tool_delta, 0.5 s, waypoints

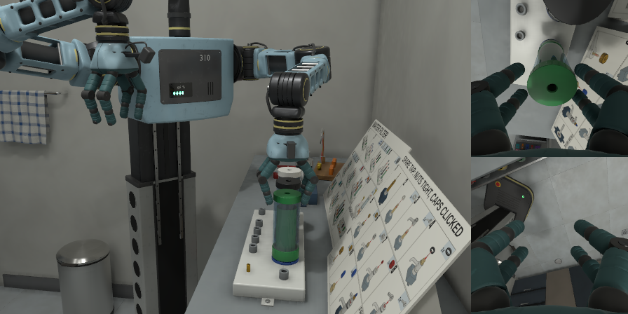R -227 114 789, 0 100 0, -46 0 -89, 56, tips 19 -36 131, 19 36 131, -19 36 131, -19 -36 131. L 106 288 818, 0 100 0, 100 0 4, 56, tips 19 36 130, 19 -36 131, -19 -37 131, -19 36 131. Base. Camera 464, 0 24 97, 100 0 0

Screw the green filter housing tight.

R500500500500500500501t500500500i500501500m500500500r500499500 L500500500500500445501t500501500i500500500r500500500 B500500500
